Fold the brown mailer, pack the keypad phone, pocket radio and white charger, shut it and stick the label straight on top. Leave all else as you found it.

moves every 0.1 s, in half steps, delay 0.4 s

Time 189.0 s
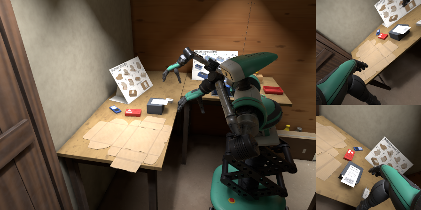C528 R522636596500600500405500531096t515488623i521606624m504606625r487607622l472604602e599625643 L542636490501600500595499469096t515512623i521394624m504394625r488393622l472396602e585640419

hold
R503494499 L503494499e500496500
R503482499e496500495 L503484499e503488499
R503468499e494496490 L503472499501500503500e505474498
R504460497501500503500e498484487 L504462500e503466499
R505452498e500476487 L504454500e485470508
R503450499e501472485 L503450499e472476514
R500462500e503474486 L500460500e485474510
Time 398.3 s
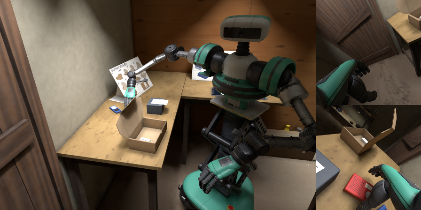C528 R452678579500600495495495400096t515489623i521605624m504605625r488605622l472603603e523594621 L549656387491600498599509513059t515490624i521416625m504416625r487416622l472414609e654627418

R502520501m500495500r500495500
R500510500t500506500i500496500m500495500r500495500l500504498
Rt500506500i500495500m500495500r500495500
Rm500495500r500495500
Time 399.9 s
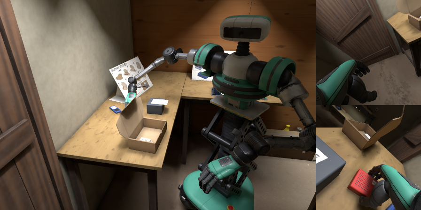C528 R453688580500600495494495400062t515510624i521587625m504587625r488587622l472603603e520598618 L549656387491600498599509513059t515490624i521416625m504416625r487416622l472414609e654627418

R501438498
R500430500
R500434500
R500458500
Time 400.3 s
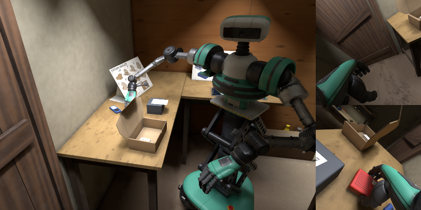C528 R453684580500600495494495400062t515510624i521587625m504587626r488587622l472603603e521596619 L549656387491600498599509513059t515490624i521416625m504416625r487416622l472414609e654627418

R500484500
hold
hold
R524474511500496500500
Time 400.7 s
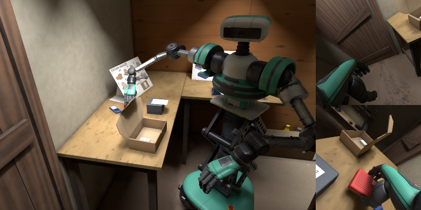C528 R453671580500600495494495400061t515510624i521587625m504587626r488587622l472603603e525591623 L550656387491600498599509513059t515490624i521416625m504416625r487416622l472414609e654627418

R550452520500490500500
R576446516500488500500
R594456503500488500500
R604472488498490499500
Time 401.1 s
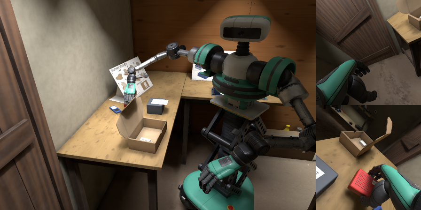C528 R453670580500600495495495400061t515510624i521587625m504587626r488587622l472603603e525591623 L549656387491600498599509513059t515490624i521416625m504416625r487416622l472414609e654627418

R608486476498492499500
R605494466
R601498456
R582502435499502497500
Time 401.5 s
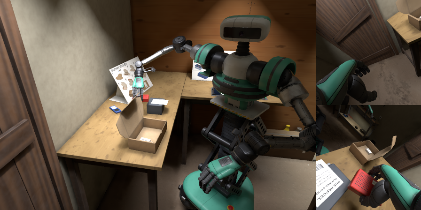C528 R470660582499600495503495400061t515510624i521587625m504587626r488587622l472603603e537582631 L550656387491600498599509513059t515490624i521416625m504416625r487416622l472414609e654627418

R559502416498506499500
R526504401498512499500
R498504394500516500500
R482506390500518500500
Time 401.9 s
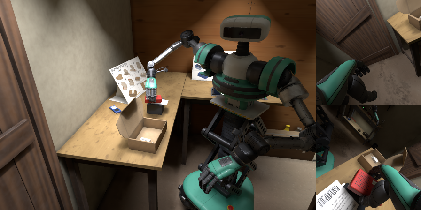C528 R492659574500600495505495400061t515510624i521587625m504587626r488587622l472603603e551573635 L549656387491600498599509513059t515490624i521416625m504416625r487416622l472414609e654627418

R476506392500520500500
R475504391497520501500
R476504389497520501500
R476504389499520502500
